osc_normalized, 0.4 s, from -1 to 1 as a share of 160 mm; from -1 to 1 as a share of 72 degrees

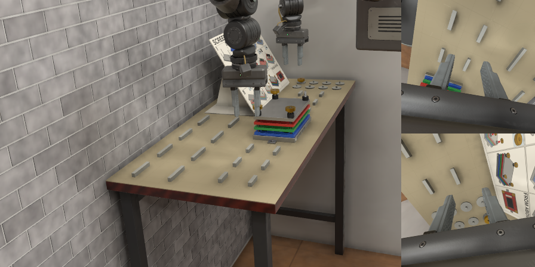R 568 -388 125, 0 0 -100, 100 4 0, 45. L 400 235 142, 0 0 -100, 94 35 0, 44. Base. Camera -280 1343 569, 57 -75 -35, -81 -58 -9

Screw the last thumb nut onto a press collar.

[0.131, -0.525, -0.246, 0.000, 0.000, 0.000, 0.19, 0.000, 0.000, 0.000, 0.000, 0.000, 0.000, 0.21, 0.000, 0.000, 0.000]
